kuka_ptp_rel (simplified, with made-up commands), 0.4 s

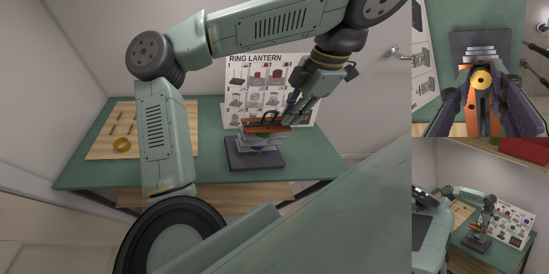R joints 9 115 66 105 59 105 -7, 376 -384 205, 0 0 -100, -90 44 0, 23. Torso joints 618. Base. Head -27 52. Camera 223 -34 481, 55 -28 -79, -45 -89 0

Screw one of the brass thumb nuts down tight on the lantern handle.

PTP_REL {A1 2.27, A2 -4.72, A3 -2.92, A4 0.43, A5 3.35, A6 4.08, A7 42.46}
GRIP(17.0)
SET_torso({t1 1.9})
